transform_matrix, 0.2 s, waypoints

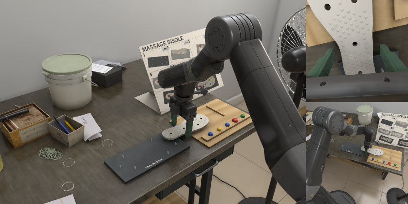R 692 3 783, -1 3 -100, -99 -15 1, 82. Base. Camera -170 473 1473, 80 -33 -51, -38 -93 0
matrix: 0.154 -0.988 -0.010 0.692 -0.988 -0.154 0.029 0.003 -0.030 0.005 -1.000 0.783; gripper: 0.082
base: 0.000 0.000 0.000

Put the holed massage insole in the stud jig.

matrix: 0.154 -0.988 -0.012 0.692 -0.987 -0.154 0.033 0.003 -0.035 0.006 -0.999 0.783
